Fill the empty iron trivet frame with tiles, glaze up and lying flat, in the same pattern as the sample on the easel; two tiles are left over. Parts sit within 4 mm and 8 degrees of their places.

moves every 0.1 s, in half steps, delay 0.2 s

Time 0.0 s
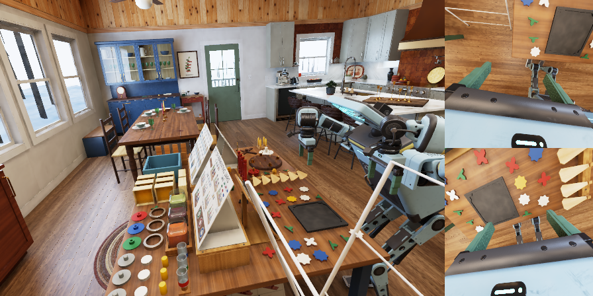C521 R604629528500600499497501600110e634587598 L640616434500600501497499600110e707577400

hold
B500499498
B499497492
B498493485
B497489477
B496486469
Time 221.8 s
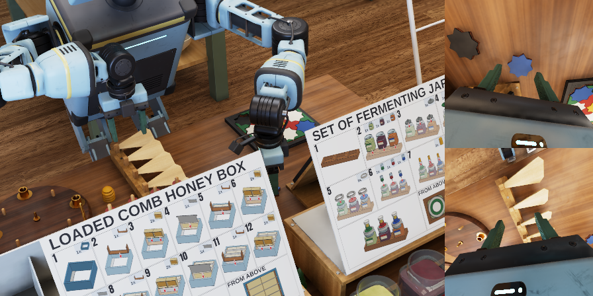C538 R425748589500600500593500537064e357686555 L511771563500600500484500599070e530713638

L499508502
L500502500
hold
L500500500500500500487
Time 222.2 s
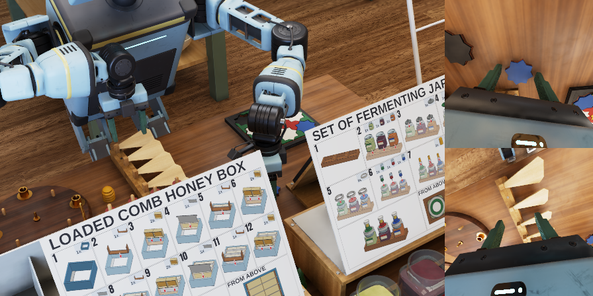C538 R425748589500600500593500537064e357686555 L510776563500600500483500599070e530716638

hold
hold
hold
hold
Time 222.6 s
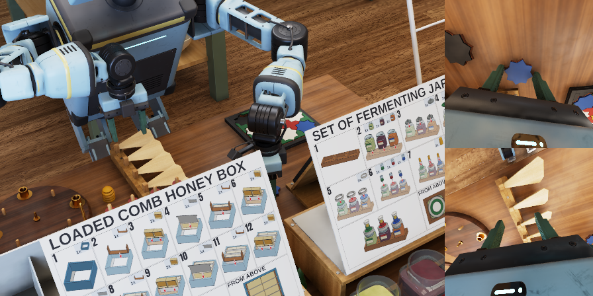C538 R425748589500600500593500537064e357686555 L510776563500600500483500599060e530716638

hold
L500482500
L500462504
L495450530500496500500
L489454562500492500500e542470546
L486468586500488500500e554478565
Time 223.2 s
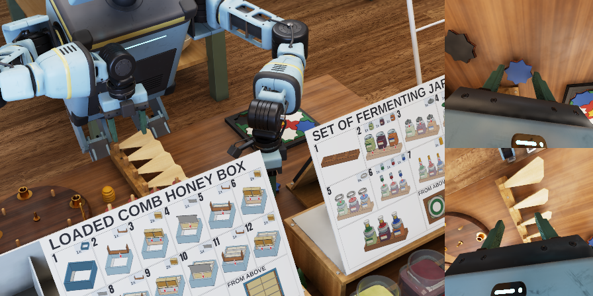C538 R425748589500600500593500537064e357686555 L510772564500600500483500599060e530714638

L482488600502486501500e551492568
L480500606502484501500e548498571
L482500607502484501500e544498573
L482500607502486501500e538500571
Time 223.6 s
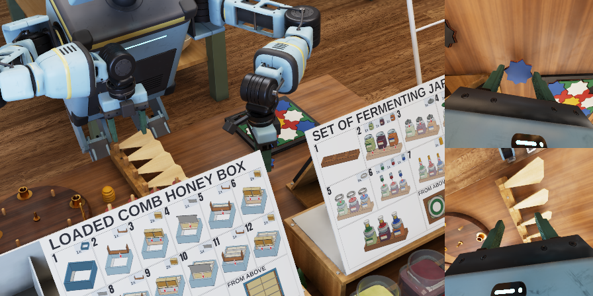C538 R425748590500600500593500537064e356686555 L507765581501600499475501597060e541710650

L480498606502486501500e531500570
L479500608501486503500e528500572
L481502609501484503500e523500572
L482502607502484501500
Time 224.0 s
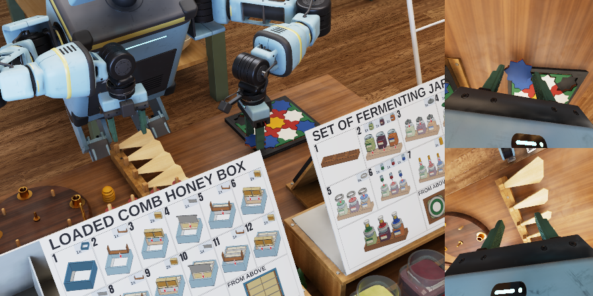C538 R425748589500600500593500537064e356686555 L503765604501600499464501593060e549710666

L482500602502486501500
L484504589502488501500
L487510570502490501500
L492518542
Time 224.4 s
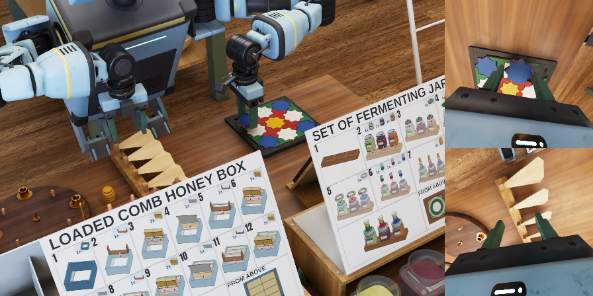C538 R425748589500600500593500537064e356686555 L499765627500600499454501589060e554710682

L496522517
L500516504
hold
hold
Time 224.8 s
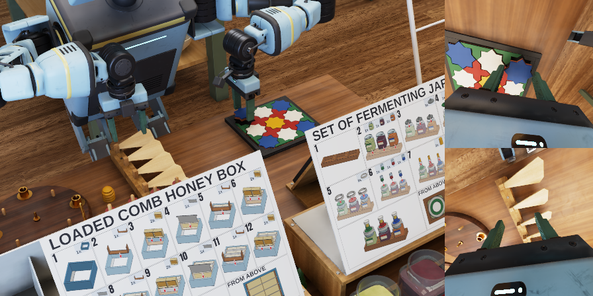C538 R425748589500600500593500537064e356686555 L498769637500600500450500587060e555712689

hold
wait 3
L499504497
L499508497
L501510498
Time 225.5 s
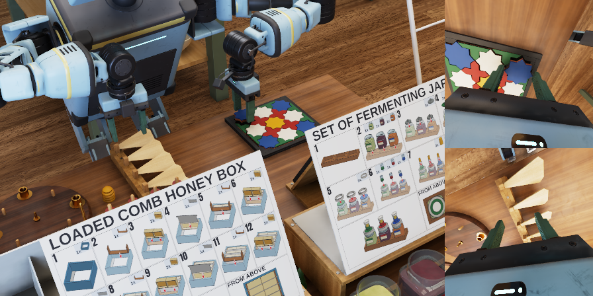C538 R425748589500600500593500537064e357686555 L498770637500600500450500587060e555713689

L501508498
L500508500
L500508500
L500506500
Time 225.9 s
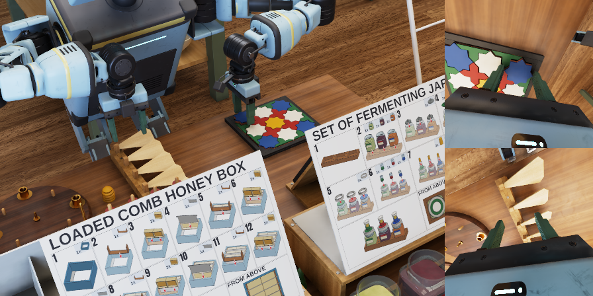C538 R425748589500600500593500537064e357686555 L498772636500600500450500587060e555714688

hold
hold
hold
L500500500500502500510
L500500500500502500505
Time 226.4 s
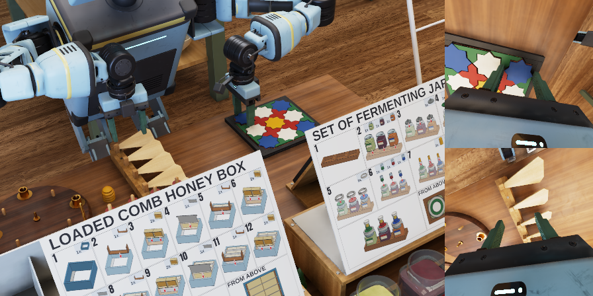C538 R425748589500600500593500537064e357686555 L498773636500600500450500587060e555714688

hold
hold
hold
hold
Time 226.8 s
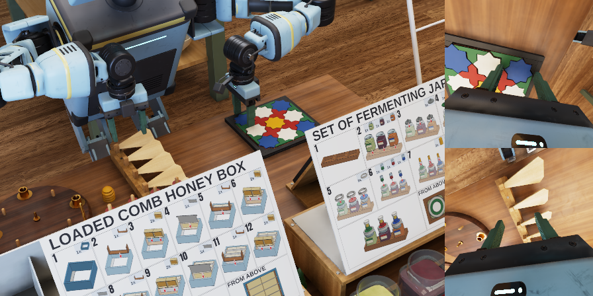C538 R425748589500600500593500537064e357686555 L498773636500600500451500587065e555714688

L498480499e501484498
L496458495500500500516e500472493
L492434483
L486418470
L485422467
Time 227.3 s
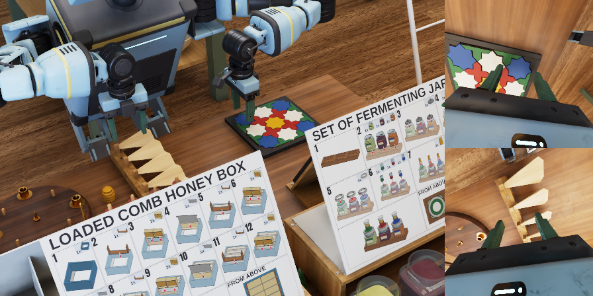C538 R425748589500600500593500537064e357686555 L497767636500600500451500587065e555711688

L486434470
L491452477
L492470486500498500500
L497486493
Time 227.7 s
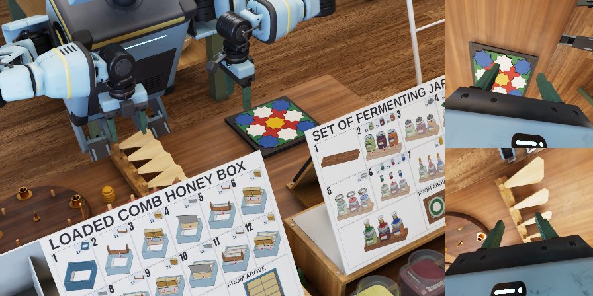C538 R425748589500600500593500537064e357686555 L494751629500600500451500587081e553704680

hold
hold
hold
hold
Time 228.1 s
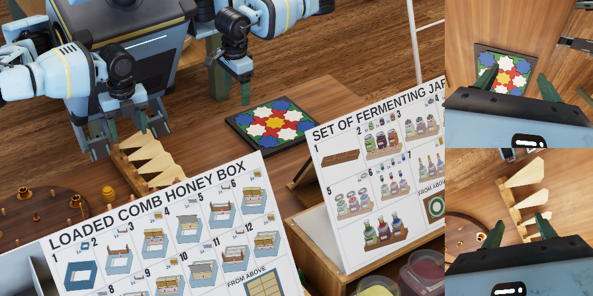C538 R425748589500600500593500537064e357686555 L493748628500600500450500587081e552701677

hold
hold
hold
hold
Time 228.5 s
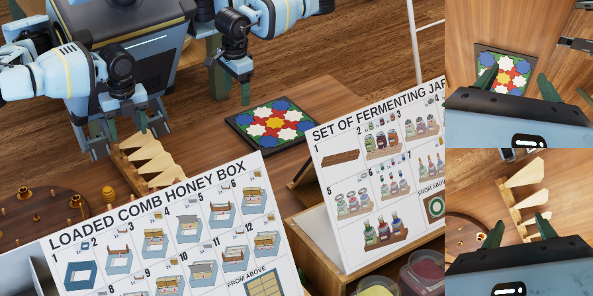C538 R425748589500600500593500537064e357686555 L493748628500600500450500587081e552701677

hold
hold
hold
hold
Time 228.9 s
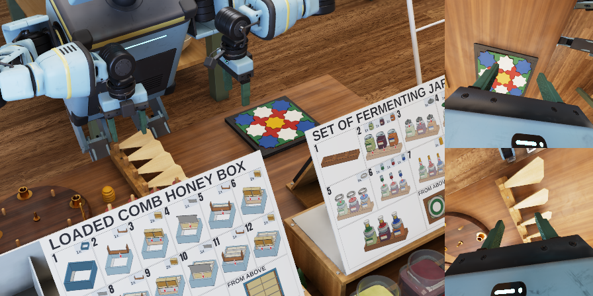C538 R425748589500600500593500537064e357686555 L493748628500600500450500587081e552701677

done
